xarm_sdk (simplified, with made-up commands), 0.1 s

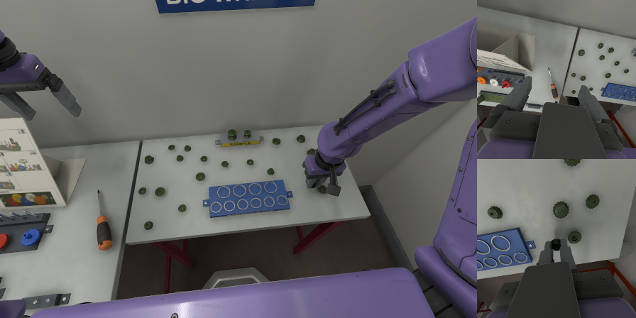R 394 -267 54, 0 -1 -100, 1 -100 1, 18. L 522 386 292, 0 0 -100, 0 -100 0, 94. Base. Head -6 57. Camera 120 -7 637, 55 -6 -84, -10 -99 0
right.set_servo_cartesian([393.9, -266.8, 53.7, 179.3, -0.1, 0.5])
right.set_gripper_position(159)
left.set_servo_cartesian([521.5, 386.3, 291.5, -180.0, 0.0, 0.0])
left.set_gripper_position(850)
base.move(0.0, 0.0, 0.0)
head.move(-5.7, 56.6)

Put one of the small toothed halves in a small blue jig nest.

right.set_servo_cartesian([372.0, -205.3, 52.6, 179.7, 0.0, 0.5])
right.set_gripper_position(4)
left.set_servo_cartesian([521.5, 386.1, 291.7, -180.0, 0.0, 0.0])
head.move(-5.8, 56.6)
